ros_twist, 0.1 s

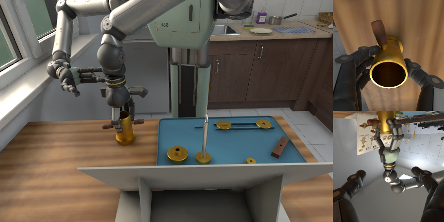R 479 -250 166, 34 94 0, -94 34 0, 86, tips 0 -53 145, 23 102 129, 0 51 146, -23 102 129. L 545 -67 78, -1 -1 -100, 98 21 -2, 49, tips 0 35 144, 23 -23 146, 0 -32 146, -23 -23 146. Base. Camera 1038 292 505, -78 -31 -55, -35 94 -3

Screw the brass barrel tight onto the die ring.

right_twist: {linear: {x: 0.000, y: 0.000, z: 0.000}, angular: {x: 0.00, y: 0.00, z: 0.00}}
right_gripper: {position: 0.086}
right_thumb: {thumb_x: 0.000, thumb_y: 0.000, thumb_z: 0.000}
right_index: {index_x: 0.000, index_y: 0.000, index_z: 0.000}
right_middle: {middle_x: 0.000, middle_y: 0.000, middle_z: 0.000}
right_ring: {ring_x: 0.000, ring_y: 0.000, ring_z: 0.000}
left_twist: {linear: {x: -0.001, y: 0.001, z: 0.033}, angular: {x: -0.02, y: -0.01, z: -1.36}}
left_gripper: {position: 0.035}
left_thumb: {thumb_x: 0.000, thumb_y: 0.000, thumb_z: 0.000}
left_index: {index_x: 0.000, index_y: 0.000, index_z: 0.000}
left_middle: {middle_x: 0.000, middle_y: 0.000, middle_z: 0.000}
left_ring: {ring_x: 0.000, ring_y: 0.000, ring_z: 0.000}
cmd_vel: {linear: {x: 0.000, y: 0.000}, angular: {z: 0.00}}
